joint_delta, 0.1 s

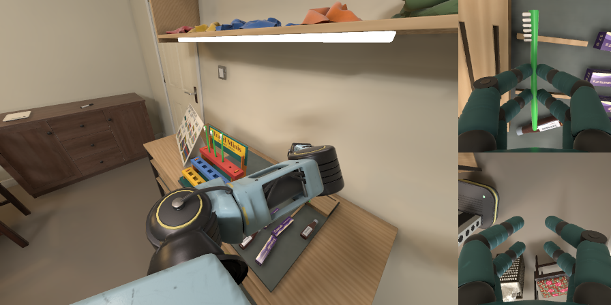R joints 21 115 -20 97 113 -89 72, 365 -528 315, 1 -2 -100, 28 -96 2, 24, tips 19 -20 131, 19 20 131, -19 20 131, -19 -20 131. L joints 94 3 125 59 -109 -65 -32, 533 473 73, 5 -7 -100, -90 -44 -1, 1, tips 19 8 130, 19 -9 131, -19 -8 131, -19 9 130. Torso joints 708. Base. Head 70 34. Camera 84 82 647, 28 78 -56, 94 -34 0

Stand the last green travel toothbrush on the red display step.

R500502500500502500499501i500500500m500500500r500499500 L604505516663533480435499t500478487i500534475m500534475r500466476 T499 B500500500
